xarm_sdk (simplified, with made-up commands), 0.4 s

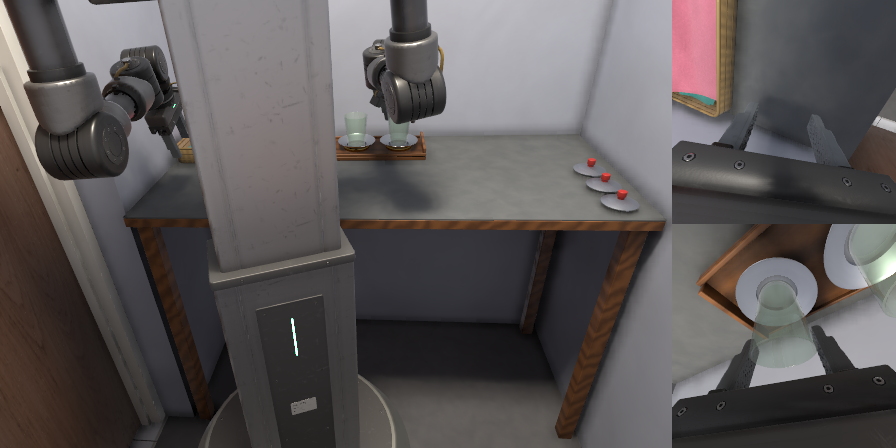R 444 -441 100, 35 -31 -89, 67 75 0, 65. L 398 150 130, 32 -13 -94, -88 34 -34, 61. Base. Camera -698 55 511, 83 -21 -52, -28 -96 -5
right.set_servo_cartesian([444.0, -441.4, 100.2, -179.9, 27.7, 138.3])
right.set_gripper_position(506)
left.set_servo_cartesian([397.6, 149.6, 130.2, -160.1, -0.1, -111.3])
left.set_gripper_position(471)
base.move(0.0, 0.0, 0.0)

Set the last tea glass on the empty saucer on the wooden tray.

right.set_servo_cartesian([443.5, -441.0, 98.4, -179.9, 27.8, 138.3])
right.set_gripper_position(468)
left.set_servo_cartesian([397.5, 149.4, 130.3, -160.0, -0.1, -111.3])
base.move(-0.1, 0.0, 0.0)
